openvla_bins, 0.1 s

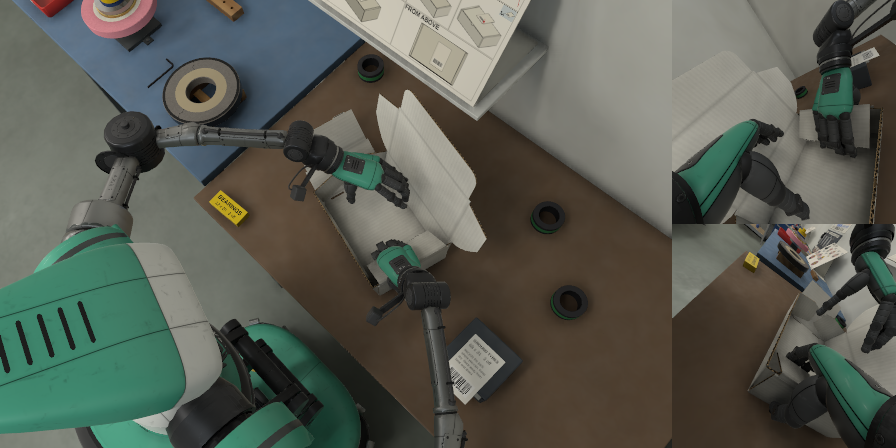R 119 112 1192, 8 32 94, -47 -82 32, 60, tips 14 19 124, 22 96 125, 4 92 126, -12 89 121, -28 104 103. L 87 -50 1164, 35 46 81, -90 -7 43, 96, tips 16 12 123, 21 -106 124, 4 -106 125, -12 -107 121, -28 -105 102. Base. Camera 1183, -11 -37 -92

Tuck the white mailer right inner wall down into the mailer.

128 128 128 128 128 128 121 128 128 128 128 128 128 128 128 128 128 128 128 128 128 128 121 122 130 123 122 116 255 128 128 128 128 128 128 128 128 128 128 128 128 128 128 128 128 128 128
